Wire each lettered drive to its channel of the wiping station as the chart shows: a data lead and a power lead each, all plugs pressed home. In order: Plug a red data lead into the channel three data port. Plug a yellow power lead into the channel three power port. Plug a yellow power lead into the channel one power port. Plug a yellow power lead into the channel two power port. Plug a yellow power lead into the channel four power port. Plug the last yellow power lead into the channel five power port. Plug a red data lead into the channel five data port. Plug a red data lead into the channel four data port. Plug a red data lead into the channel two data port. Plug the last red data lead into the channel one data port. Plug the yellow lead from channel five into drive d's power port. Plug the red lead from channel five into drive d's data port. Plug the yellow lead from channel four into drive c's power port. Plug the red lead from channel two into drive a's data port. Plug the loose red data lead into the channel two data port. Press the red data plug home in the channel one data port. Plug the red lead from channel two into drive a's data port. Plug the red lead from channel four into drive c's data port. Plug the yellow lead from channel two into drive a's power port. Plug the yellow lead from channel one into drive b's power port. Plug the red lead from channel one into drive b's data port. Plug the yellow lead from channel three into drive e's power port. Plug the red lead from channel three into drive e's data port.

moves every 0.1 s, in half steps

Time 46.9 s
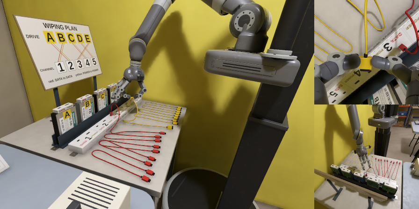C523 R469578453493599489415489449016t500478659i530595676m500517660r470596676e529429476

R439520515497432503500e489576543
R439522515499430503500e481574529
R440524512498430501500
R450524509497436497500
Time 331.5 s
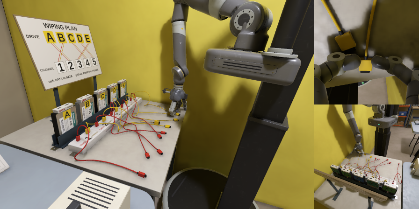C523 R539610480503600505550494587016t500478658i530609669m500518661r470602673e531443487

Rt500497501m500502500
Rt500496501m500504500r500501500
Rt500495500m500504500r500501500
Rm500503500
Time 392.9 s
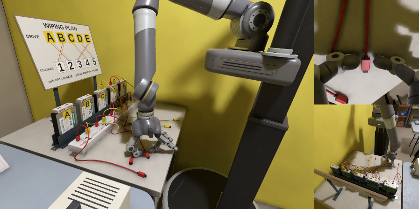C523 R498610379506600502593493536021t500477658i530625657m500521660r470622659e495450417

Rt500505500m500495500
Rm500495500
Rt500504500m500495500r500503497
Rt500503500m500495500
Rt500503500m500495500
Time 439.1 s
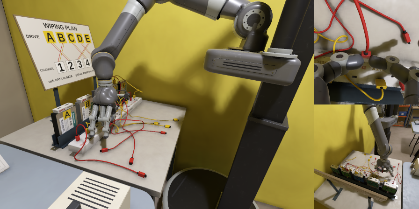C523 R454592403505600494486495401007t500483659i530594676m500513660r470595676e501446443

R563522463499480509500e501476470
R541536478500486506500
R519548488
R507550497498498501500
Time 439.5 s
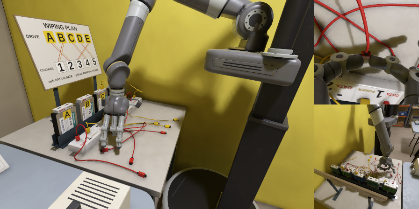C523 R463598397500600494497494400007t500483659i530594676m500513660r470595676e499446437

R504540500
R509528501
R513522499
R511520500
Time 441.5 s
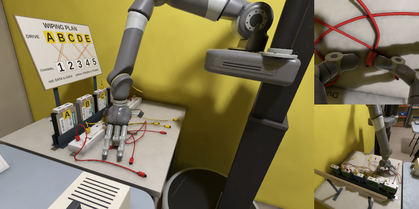C523 R466610397500600494498494400024t500475658i530624657m500522660r470618663e496452433

R501500497500516500500r500505495
R503500492500530500500
R505500490500536500500r500504496
R505500492500534500500r500503497
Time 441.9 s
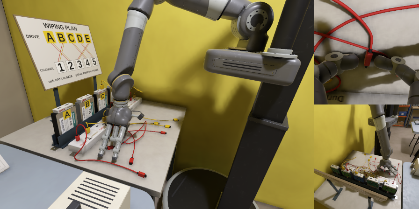C523 R467610396499600494478494403024t500475658i530624657m500522660r470620661e496451429

R502498495500520500500r500503497
hold
R500500500r500503497
Rt500504500m500495500r500506495
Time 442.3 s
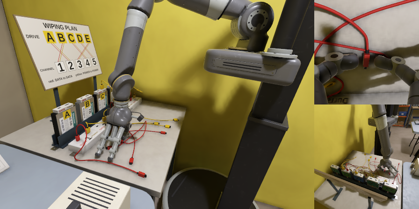C523 R467610395498600494469494405023t500476658i530624657m500522660r470619662e496450427

Rt500505500
Rt500505500m500495500
Rt500504500m500494500
Rt500503500m500494500
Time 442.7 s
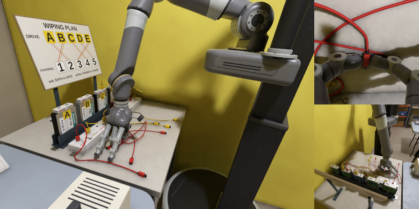C523 R467610395498600494470494405013t500480658i530624657m500516661r470624658e496450427

Rt500503500m500494500
Rt500504499m500494499
Rt500500499m500499499
Rt500501498i500499501m500496497r500499500
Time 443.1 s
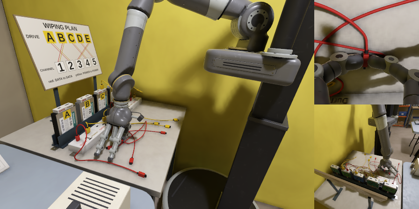C523 R467610395498600494470494405006t500482658i530624657m500512661r470624658e496450427

Rt500503497i500493505m500493495r500496504
Rt500505497i500493506m500491495r500492507
Ri500492506r500492507
Rt500505498i500492506m500492496r500491507
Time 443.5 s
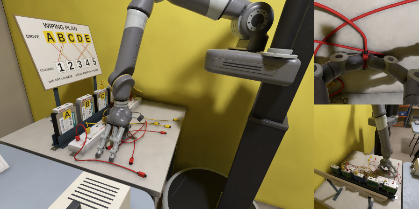C523 R467610395498600494470494405004t500483657i530617663m500510659r470617664e496450427

Ri500492506m500492496r500493505
Rt500506498i500492505r500496503
R500498500i500492505r500497502
R500490500i500492505m500491496
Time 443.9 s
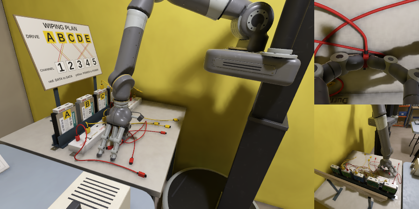C523 R467609395498600494470494405004t500483657i530606671m500510659r470609670e496450427

R502482499500496500500i500492505
R504484494498476501500i500492504
R508490488496456500500
R509496484494442500500
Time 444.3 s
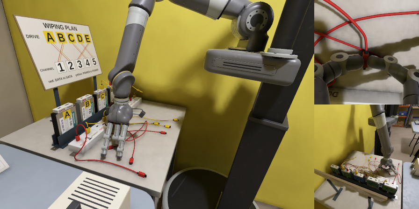C523 R468606393499600492493492401004t500483657i530597675m500510660r470608670e497448431

R508500482494434500500i500497501r500499501
R510502481495432498500
R508500482495432498500
R507500480493432498500
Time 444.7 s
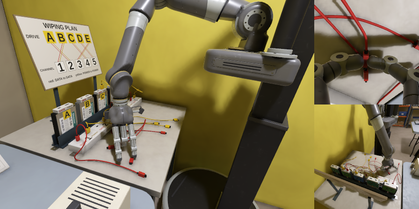C523 R470606389506599489544488411004t500483657i530595676m500510660r470606672e497454439

R509500479494432496500
R509502479496432495500
R508502477496432495500
R509502479496432495500
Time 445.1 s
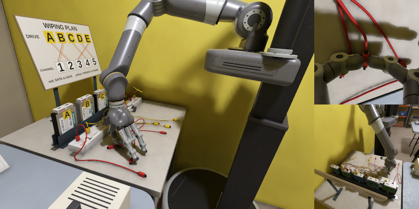C523 R472607385514599490579483441004t500483657i530595676m500510660r470606672e496460441

R509502479496434495500
R505504479498448494500
R502510482499466496500
R501514485499482498500
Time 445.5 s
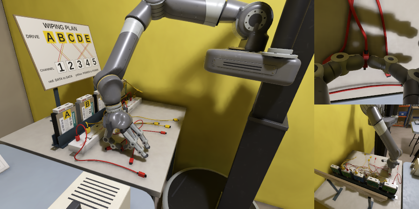C523 R473608380520598495595480478004t500484657i530595676m500511660r470606672e495464437

R498514490t500503498m500493496
Rt500501499m500497499r500501500
R500502500t500499500m500501500
Rt500498500m500502500
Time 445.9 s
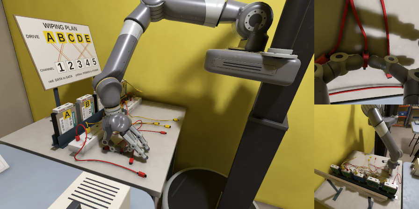C523 R473609379520598496596479479006t500483658i530595676m500512661r470605672e494466436

R500500500t500497500m500503500r500500501
Rt500496499m500504499r500498502
Rt500490500i500514493m500510499r500508494
Rt500492500i500520489m500509500r500512491
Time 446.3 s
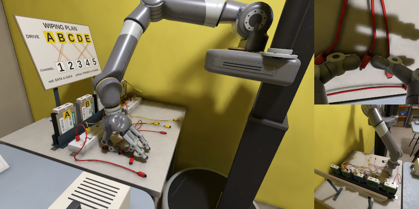C523 R473609379520598496596479479015t500478657i530598675m500517660r470606672e494466436

Rt500495501i500522486r500510493
Ri500515489r500512491
Ri500510492r500509493
Ri500506495r500507494
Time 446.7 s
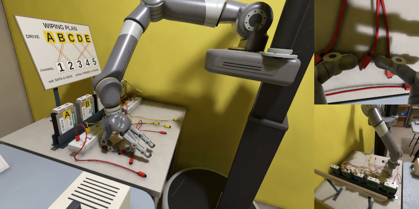C523 R473609379520598496595479479026t500473658i530620660m500523660r470621660e494466436

Ri500504497
hold
Ri500501499r500501499
R500500500500502500500t500501500
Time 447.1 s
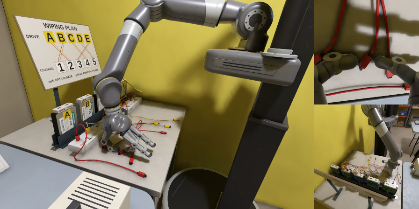C523 R473609379520598496595479479027t500473658i530625657m500523660r470624658e494466436

R500496500501510502500t500503499i500499501m500497499r500499500e502494506
R498492501502522506500t500503500i500502498m500499500r500501499
R497494499504542511500t500502499i500502498m500496499r500501499e501458476
R497498499506558515500t500501500i500502498m500500501r500504496e500438440
